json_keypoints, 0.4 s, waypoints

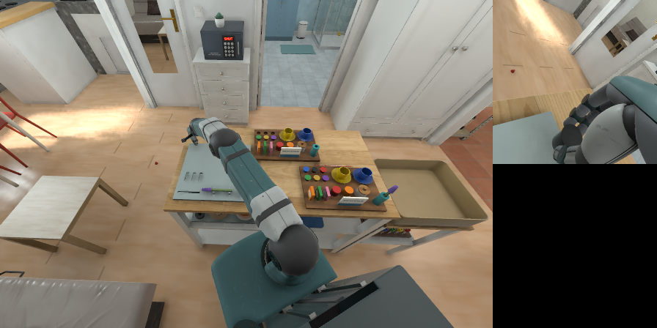R 830 112 862, 4 0 -100, 99 13 4, 22, tips 15 27 124, 21 65 126, 4 64 126. Base. Head -24 53. Camera 8 143 1644, 55 -24 -80, -40 -91 0
{"arm": {"points": [824.9, 111.8, 981.4, 808.6, 109.5, 860.7, 850.6, 114.9, 862.3], "thumb": [15.3, 27.1, 124.3], "index": [21.5, 64.7, 125.7], "middle": [3.6, 64.3, 125.5]}, "base": [0.0, 0.0, 0.000], "head": [-0.416, 0.920]}

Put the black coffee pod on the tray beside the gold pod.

{"arm": {"points": [803.0, -38.3, 985.6, 793.7, -39.2, 865.2, 821.6, -41.0, 866.3], "thumb": [15.2, 31.6, 123.3], "index": [21.3, 62.1, 125.1], "middle": [3.8, 62.3, 124.7]}}
